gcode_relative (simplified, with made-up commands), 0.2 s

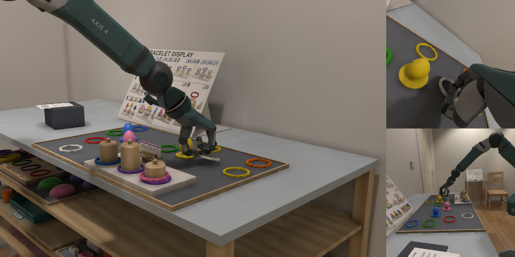R 638 217 825, 0 0 -100, 95 33 0, 0, tips 18 37 106, 19 54 107, 7 43 68. Base. Camera 551 -781 1135, 7 97 -23, 100 -7 0

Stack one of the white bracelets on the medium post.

G91 G1 X-20.1 Y-2.2 Z13.8 A-0.2 B0.6 C0.6 S0.0
M100 (thumb) -0.1 1.2 -0.3
M100 (middle) 0.0 0.0 -1.1
